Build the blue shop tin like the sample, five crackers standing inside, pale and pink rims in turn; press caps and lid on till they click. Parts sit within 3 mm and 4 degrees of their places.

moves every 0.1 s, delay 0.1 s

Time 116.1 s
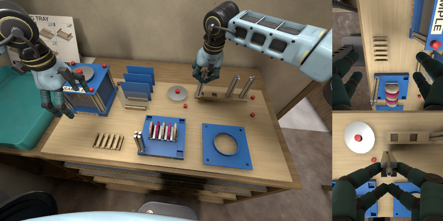C554 R534597361502599514599499488016t519486630i519518631m481506627r481494627e583539293 L430586325500600501513499599085t519551631i519449631m481449631r481551631e379543269 E507554

R425498464t500512495m500492496
R425498464i500481492r500508496
R425498464t500512496i500481493m500492497
R426498464t500511496i500482493m500493497r500507496
R430499466500501500500
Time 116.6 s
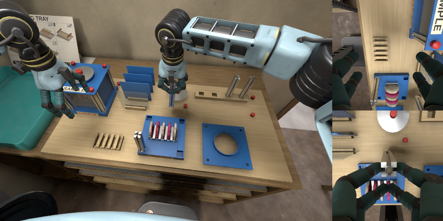C554 R503596347502599514599499488016t519486631i519518631m481506628r481494628e568538297 L430586325500600501513499599085t519551631i519449631m481449631r481551631e379543269 E507554

R437502469t500510496i500483493m500494497r500506497
R454509477t500509497i500485494m500495498r500504498
R472515485i500485495m500496498
R488514492
Rt500509497i500486495m500497499r500503499
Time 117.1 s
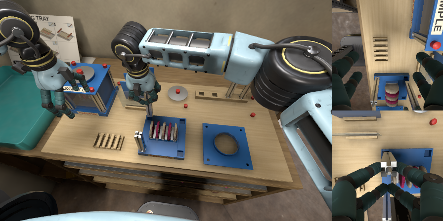C554 R483599337503599513599499487016t519485631i519518631m481506628r481494628e551539297 L431586325500600501513499599085t519551631i519449631m481449631r481551631e380543269 E507554

Rt500508497
R501500498501500501500i500487495m500498499r500502499
Rt500507498i500488496m500499499r500502499
Ri500489496r500501500
R501498499m500499500
